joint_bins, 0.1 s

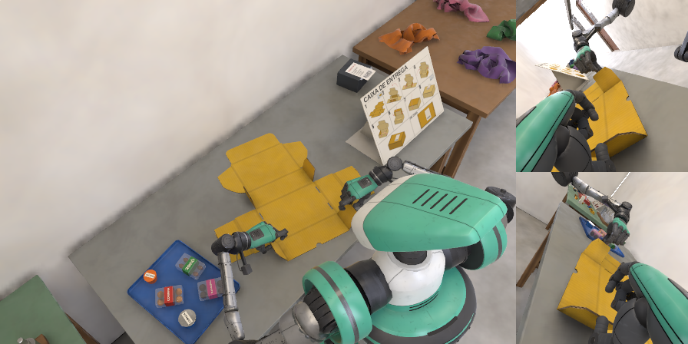R joints 24 55 -29 114 107 -61 -63, 395 -106 66, 2 39 -92, 4 92 39, 20, tips 14 25 102, 16 78 108, 6 44 74, -10 40 66, -21 39 59. L joints 12 49 -7 109 107 -78 -71, 398 183 65, 2 -40 -92, -1 92 -40, 19, tips 15 -26 102, 16 -78 107, 6 -43 74, -10 -40 66, -22 -39 60. Torso joints 232. Base. Camera -263 486 1378, 58 -23 -78, -46 -89 -7

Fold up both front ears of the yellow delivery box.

129 122 124 129 123 132 131 61 128 127 128 128 128 128 128 128 128 128 128 128 128 128 128 130 123 123 129 126 131 130 63 128 129 129 128 128 128 128 128 128 128 128 128 128 128 128 128 128 128 128
